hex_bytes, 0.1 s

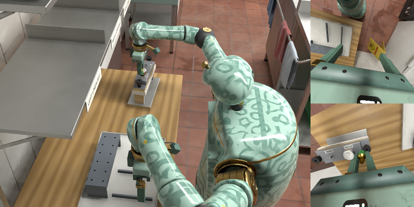R -55 1011 1390, 0 100 -1, -21 -1 -98, 21. L -18 869 646, 0 100 0, -11 0 -99, 110. Base. Camera 1221, 1 66 75, 100 -2 0

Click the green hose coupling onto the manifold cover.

7FD6D27FC800800800EAD800800800800800800000800800800
